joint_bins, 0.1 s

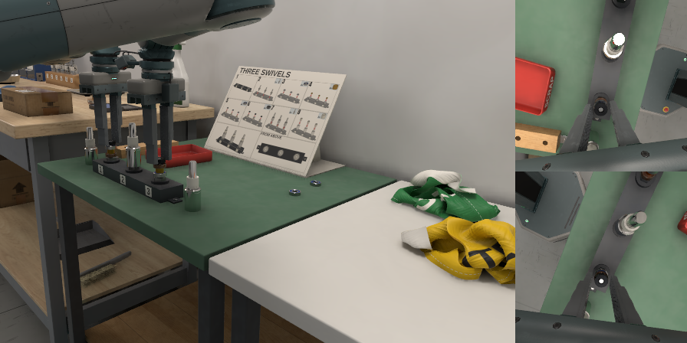R joints 108 35 -104 121 100 -80 155, 496 -133 90, 0 0 -100, 94 33 0, 34. L joints 90 29 -82 122 94 -97 -154, 481 86 90, 0 0 -100, -92 -39 0, 34. Torso joints 586. Base. Camera 47 -940 323, 65 71 -28, 74 -67 4

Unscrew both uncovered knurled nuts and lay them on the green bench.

128 128 128 128 128 128 128 0 128 128 128 128 128 128 128 0 128 128 128 128
